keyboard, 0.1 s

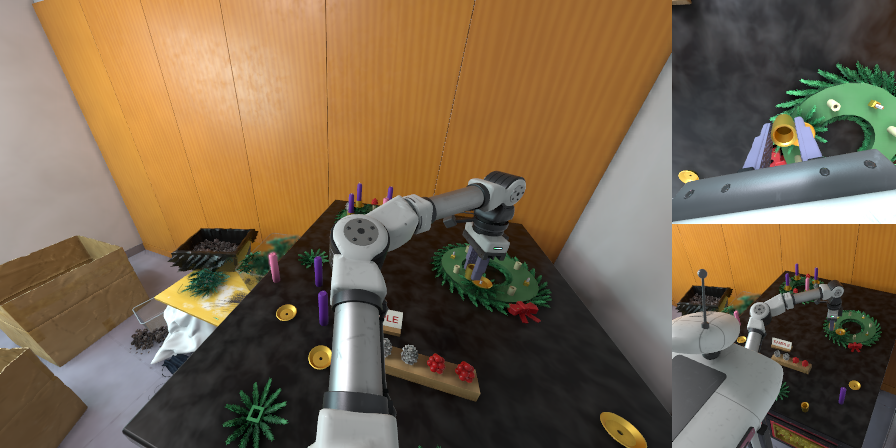R 357 389 473, 0 100 0, 7 0 100, 30. Base. Head 19 28. Camera 487, 0 47 88, 100 0 0

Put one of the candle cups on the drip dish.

> d12 f4 w3 q4 x5
